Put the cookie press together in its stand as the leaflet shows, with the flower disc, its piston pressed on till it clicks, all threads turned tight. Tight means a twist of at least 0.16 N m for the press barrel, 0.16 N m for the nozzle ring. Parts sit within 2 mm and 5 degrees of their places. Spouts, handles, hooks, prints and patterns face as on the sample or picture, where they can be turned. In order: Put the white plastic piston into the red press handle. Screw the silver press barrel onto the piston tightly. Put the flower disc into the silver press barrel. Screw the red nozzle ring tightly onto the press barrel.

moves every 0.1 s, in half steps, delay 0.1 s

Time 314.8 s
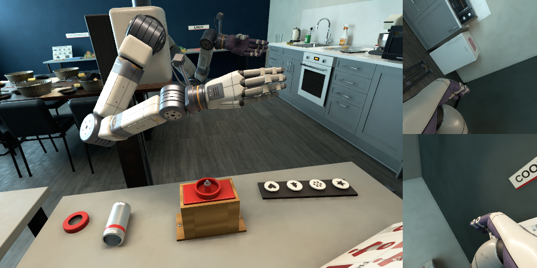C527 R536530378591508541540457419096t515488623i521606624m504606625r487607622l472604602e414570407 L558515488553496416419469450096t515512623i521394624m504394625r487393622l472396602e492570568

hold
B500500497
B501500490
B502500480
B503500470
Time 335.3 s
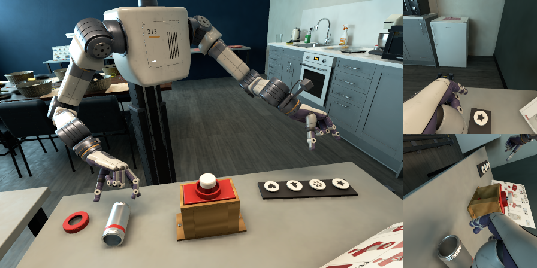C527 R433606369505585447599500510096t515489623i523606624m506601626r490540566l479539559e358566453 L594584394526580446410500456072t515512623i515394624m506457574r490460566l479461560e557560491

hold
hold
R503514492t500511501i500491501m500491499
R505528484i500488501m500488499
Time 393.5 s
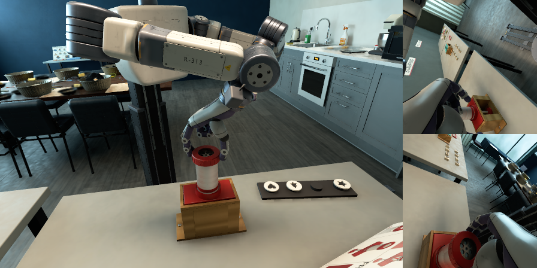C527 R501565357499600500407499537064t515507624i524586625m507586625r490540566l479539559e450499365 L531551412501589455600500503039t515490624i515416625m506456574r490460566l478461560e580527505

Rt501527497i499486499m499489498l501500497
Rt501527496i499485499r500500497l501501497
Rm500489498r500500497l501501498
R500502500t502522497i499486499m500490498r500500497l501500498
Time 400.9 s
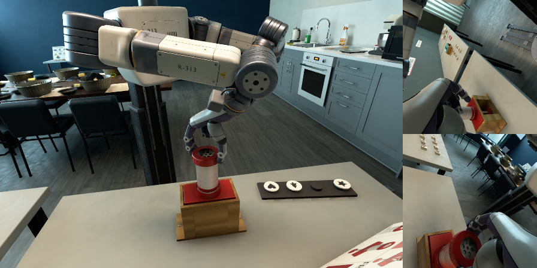C527 R501566357499600500425499567061t515510624i524585625m507586625r490540563l479539557e448503363 L531551412501589455600500503039t515490624i515416625m506456574r490460566l478461560e580527505

R500502500500610500500r500500497
R500504500500610500500l500500498e406504476
R500504500500610498500m499487498r500501497l500500498
R500504500500610498500e392494483
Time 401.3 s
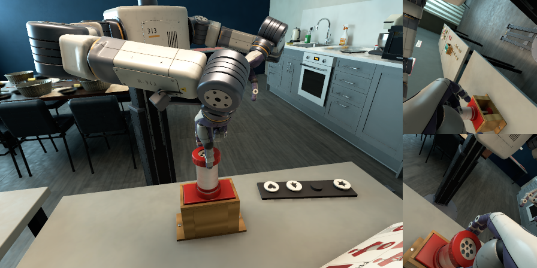C527 R501566357499600500495500600060t516509624i524584625m507585625r490540560l479540554e433505359 L531551412501589455600500503039t515490624i515416625m506456574r490460566l478461560e580527505

R500504500500610498500
R500504500500610500500r500501498l500501498e398484499 Le500502500
R500506500500606500500
R502506500500594498500e434470506
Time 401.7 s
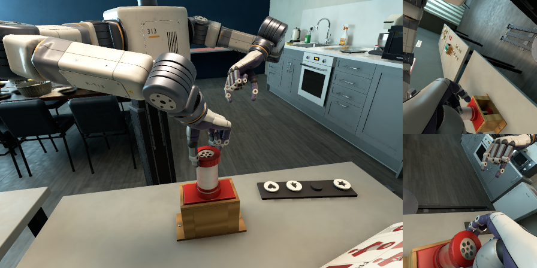C527 R501567357499600501568500574060t516509624i524584625m506584625r490541557l479540552e411503357 L531551412501589455600500503039t515490624i515416625m506456574r490460566l478461560e580527505

R502506500500582498500r499501499l500501499e457452508
R502506500500576500500
R500506500498566500500
R500506500498558500500
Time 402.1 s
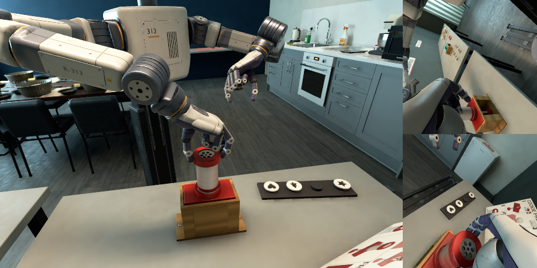C527 R501567358500600502598499519060t516509624i524584625m506584625r490542556l478542551e401494358 L531551412501589455600500503039t515490624i515416625m506456574r490460566l478461560e580528505

R500506500500554500500e500478504
R500508502500558502500e498514498
R500508500498566502500t504529496r500501500e497546494
R502508500498574502500e505562492
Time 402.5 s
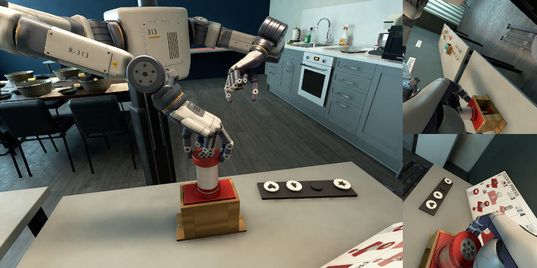C527 R501567358501600502597500477060t514509624i524584625m506584625r490542556l478542551e400489359 L531551412501589455600500503039t515490624i515416625m506456574r490460566l478461560e580528505

R502508498498578500500e521562492
R502508498498580500500e542540492
R502508500498578502500e558516493
R502508500498570502500
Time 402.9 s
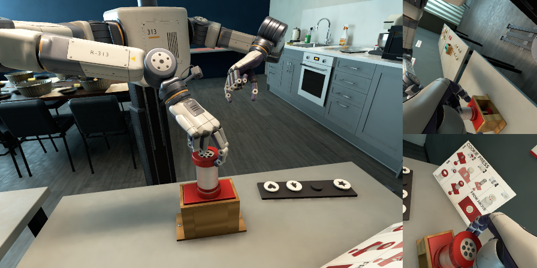C527 R501567358502600501571499430060t515509624i524584625m506584625r490543556l478542551e403500357 L531551412501589455600500503039t515490624i515416625m506456574r490460566l478461560e580528505

R502508500498560502500
R500508498498552502500
R500508498498546502500t507529496i498486499
R500508498498542502500
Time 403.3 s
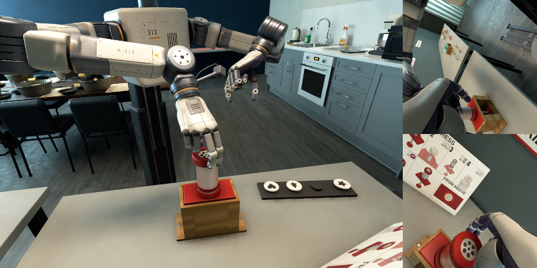C527 R501567358502600500534499406060t513509624i524583625m506584625r490543556l478542551e414501357 L531551412501589455600500503039t515490624i515416625m506456574r490460566l478461560e580528505

R500508498500538502500
R500508498500534504500e538498503
R500508500500524504500t509529496e532488503
R500508500498514502500e522490502
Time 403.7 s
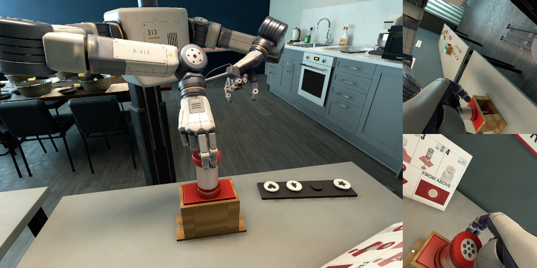C527 R501567358502600500508500400060t512509624i524584625m507585625r490543556l478542551e421502357 L531551412501589455600500503039t515490624i515416625m506456574r490460566l478461560e580528505

Rt513528496m499486498
hold
Rt515528496i497486499
Rt509516499i498492499m499492499
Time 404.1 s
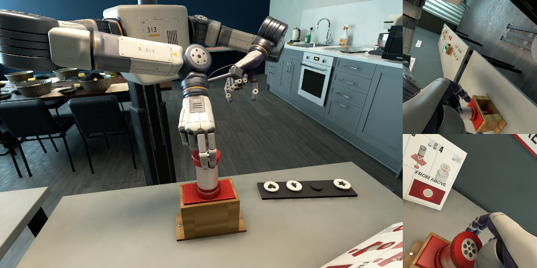C527 R501567358502600499503499400060t510510624i525584625m507586625r490543556l478542551e423500357 L531551412501589455600500503039t515490624i515416625m506456574r490460566l478461560e580527505

Rt500501500i500499500m500499500
R498506500t500498500i500502500m500502500
R498504500t500496500i500504500m500504500
Rt501491500i499509500m500508500r500499502l500499501
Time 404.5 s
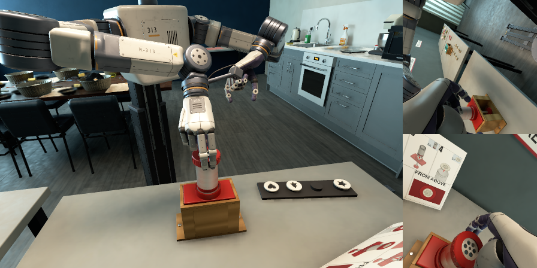C527 R501567358502600499502499400064t510508624i525586625m507588625r490543556l478542551e423500357 L531551412501589455600500503039t515490624i515416625m506456574r490460566l478461560e580527505

R500500498t503485500i499515500m499515500r500498504l500499504
R500490498t504489500i499511500m499509500r500497505l500499503
R500472500i499504500r500499506l501499505
R498458498t502500500m500499500
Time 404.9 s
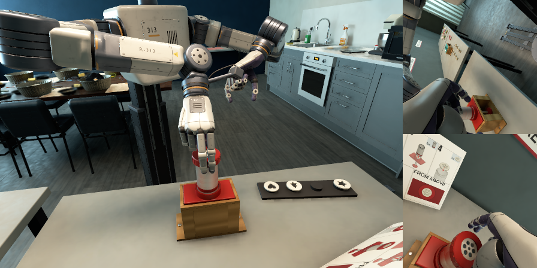C527 R501566358501600499502499400091t513494624i524600625m506600625r490540560l478541554e423500357 L531551412501589455600500503039t515490624i515416625m506456574r490460566l478461560e580527505

R494450497500500498500i500499500r500500504l500500503
R481456490501500492500l500500502
R460468477501500484500r500500502
R437478463502500476500e388496504
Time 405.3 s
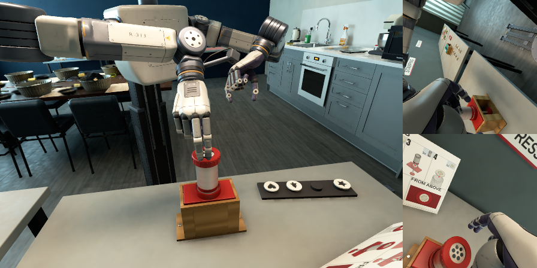C527 R499557356505600499501499400090t515494624i524599626m507600625r490540565l478540558e419497357 L531551412501589455600500503039t515490624i515416625m506456574r490460566l478461560e580527505

R420482455501500468500l501500501
R413482451501500466500
R413482451501500466500
R424486458501500468500l500499501
